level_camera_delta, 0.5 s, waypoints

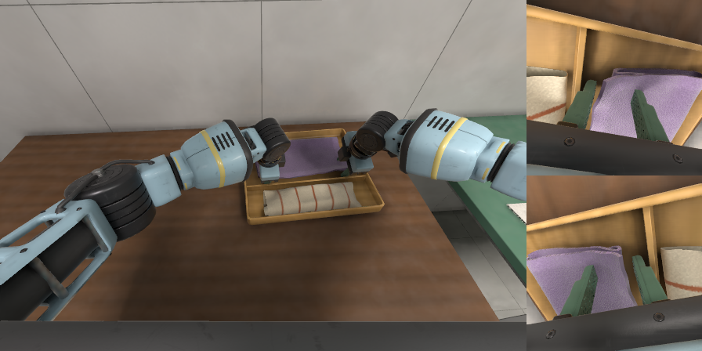R 252 524 478, -4 94 35, 10 35 -93, 44. L 9 524 449, -3 94 34, -10 -34 93, 44. Base. Head 0 50. Camera 559, 0 77 64, 100 0 0

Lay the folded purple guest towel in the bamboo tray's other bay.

R500488498498500500503 L500487499499500500503 B500500500
